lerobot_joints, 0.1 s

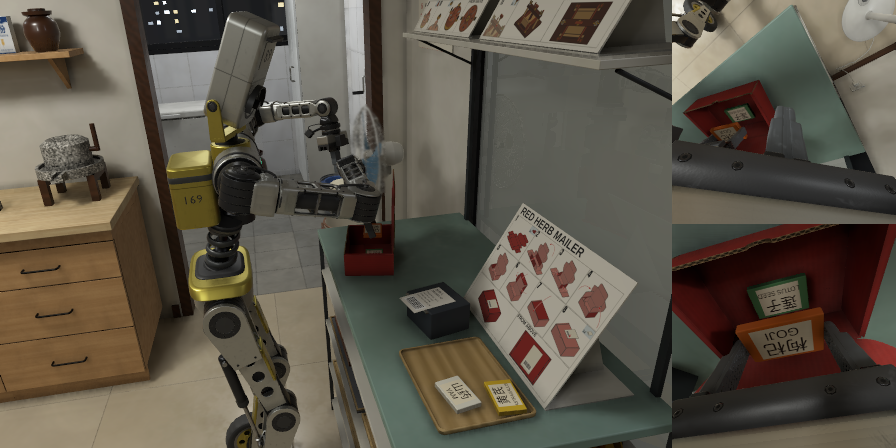R joints 75 -1 -87 86 57 -96 102, 434 72 109, 30 -9 -95, 28 96 0, 86. L joints 118 78 -108 116 104 -85 -11, 385 314 237, 10 -17 -98, 76 65 -4, 0. Torso joints 463. Base. Camera 51 -1357 754, 17 90 -39, 98 -21 -6
{"right_j1.pos": 74.8, "right_j2.pos": -1.2, "right_j3.pos": -86.6, "right_j4.pos": 86.4, "right_j5.pos": 56.9, "right_j6.pos": -96.5, "right_j7.pos": 101.8, "right_grip.pos": 78, "left_j1.pos": 118.1, "left_j2.pos": 77.5, "left_j3.pos": -108.5, "left_j4.pos": 115.8, "left_j5.pos": 103.6, "left_j6.pos": -85.1, "left_j7.pos": -11.3, "left_grip.pos": 0, "t1.pos": 462.9, "forward.pos": 0.0, "left.pos": 0.0, "turn_left.pos": 0.0}

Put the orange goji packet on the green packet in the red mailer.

{"right_j1.pos": 73.3, "right_j2.pos": -1.3, "right_j3.pos": -87.8, "right_j4.pos": 85.5, "right_j5.pos": 55.6, "right_j6.pos": -95.1, "right_j7.pos": 101.7, "right_grip.pos": 72, "left_j1.pos": 118.1, "left_j2.pos": 77.5, "left_j3.pos": -108.5, "left_j4.pos": 115.7, "left_j5.pos": 103.6, "left_j6.pos": -85.1, "left_j7.pos": -11.4, "left_grip.pos": 0, "t1.pos": 462.8, "forward.pos": -0.1, "left.pos": 0.0, "turn_left.pos": 0.0}
